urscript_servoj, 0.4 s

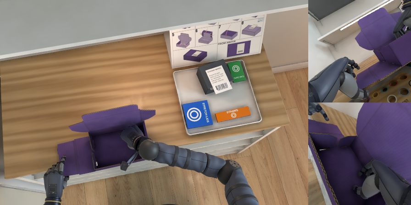R joints 45 10 -61 93 23 -76 37, 535 64 818, 0 0 -100, 88 47 0, 19, tips 14 23 124, 15 71 125, 6 44 74, -10 40 66, -21 39 60. L joints -14 15 23 106 86 -37 -60, 501 336 820, 67 -26 -69, -69 12 -72, 47, tips 15 -5 125, 15 -89 126, 6 -44 75, -10 -40 66, -22 -39 59. Torso joints 665. Base. Camera 253 39 2115, 31 -9 -95, -25 -97 1
servoj([0.7901, 0.1748, -1.0674, 1.6222, 0.4080, -1.3206, 0.6411]) # right
rq_move(204) # right
set_thumb([0.014, 0.023, 0.124]) # right
set_index([0.015, 0.071, 0.125]) # right
set_middle([0.006, 0.044, 0.074]) # right
set_ring([-0.010, 0.040, 0.066]) # right
set_little([-0.021, 0.039, 0.060]) # right
servoj([-0.2474, 0.2599, 0.4016, 1.8558, 1.4925, -0.6396, -1.0513]) # left
rq_move(131) # left
set_thumb([0.015, -0.005, 0.125]) # left
set_index([0.015, -0.089, 0.126]) # left
set_middle([0.006, -0.044, 0.075]) # left
set_ring([-0.010, -0.040, 0.066]) # left
set_little([-0.022, -0.039, 0.059]) # left
set_torso([0.665])
set_base([0.000, 0.000, 0.0000])

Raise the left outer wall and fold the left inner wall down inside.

servoj([0.7736, 0.1774, -1.0784, 1.6033, 0.3920, -1.2927, 0.6432]) # right
rq_move(210) # right
set_thumb([0.019, 0.026, 0.124]) # right
set_index([0.015, 0.072, 0.125]) # right
servoj([-0.2020, 0.3186, 0.4159, 2.0277, 1.2022, -0.7298, -0.5346]) # left
rq_move(132) # left
set_middle([0.006, -0.044, 0.074]) # left
set_torso([0.663])
set_base([0.000, 0.000, 0.0001])
